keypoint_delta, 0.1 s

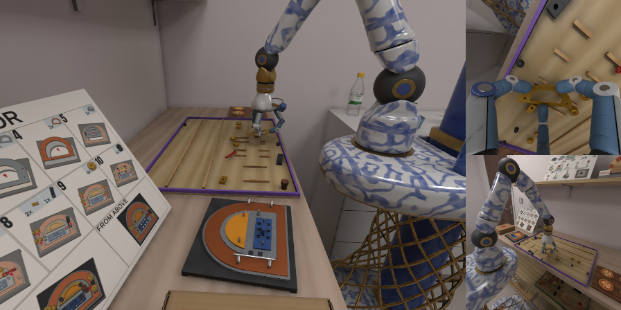R 113 297 824, 2 100 2, -100 2 -2, 44, tips 0 -29 132, 25 15 132, -27 15 133. Base. Camera 348, 0 42 91, 100 -1 0

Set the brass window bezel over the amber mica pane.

R485500431484501481518500511t500501500i495500499m507496497 B500500500
